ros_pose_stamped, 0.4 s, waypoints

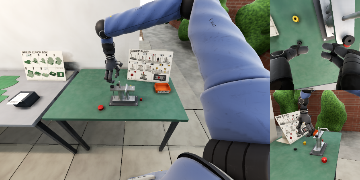R 788 -104 147, 1 0 -100, -74 67 0, 38, tips 0 -31 159, 15 30 160, -15 30 160. Camera 136 -35 608, 69 -26 -67, -36 -93 0
pose: {position: {x: 0.7884, y: -0.1044, z: 0.1467}, orientation: {x: -0.404, y: 0.915, z: -0.001, w: 0.003}}
gripper: {position: 0.0377}
thumb: {thumb_x: 0.0000, thumb_y: -0.0306, thumb_z: 0.1589}
index: {index_x: 0.0152, index_y: 0.0295, index_z: 0.1597}
middle: {middle_x: -0.0152, middle_y: 0.0297, middle_z: 0.1603}

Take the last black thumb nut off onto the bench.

pose: {position: {x: 0.7150, y: -0.0769, z: 0.1807}, orientation: {x: -0.275, y: 0.961, z: 0.002, w: -0.002}}
thumb: {thumb_x: 0.0000, thumb_y: -0.0305, thumb_z: 0.1590}
index: {index_x: 0.0152, index_y: 0.0296, index_z: 0.1596}
middle: {middle_x: -0.0152, middle_y: 0.0296, middle_z: 0.1604}
